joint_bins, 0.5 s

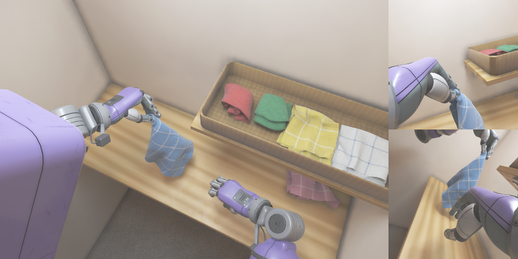R joints 22 27 -2 103 81 -80 -62, 406 -140 924, 10 36 -93, 25 90 37, 33, tips 15 23 124, 21 71 125, 4 71 125, -13 71 122. L joints 46 33 -25 133 28 -81 55, 479 82 1123, 31 -42 -85, -94 -3 -33, 0, tips 16 -40 125, 21 -50 126, 4 -48 125, -13 -47 122. Torso joints 505. Base. Camera 183 -213 1748, 42 26 -87, 44 -90 -5

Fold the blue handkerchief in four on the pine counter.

128 128 128 127 128 128 128 88 128 128 128 128 128 128 128 128 128 128 128 128 123 103 127 135 91 97 185 0 128 128 128 128 128 128 128 128 128 128 128 128 129 128 128 128
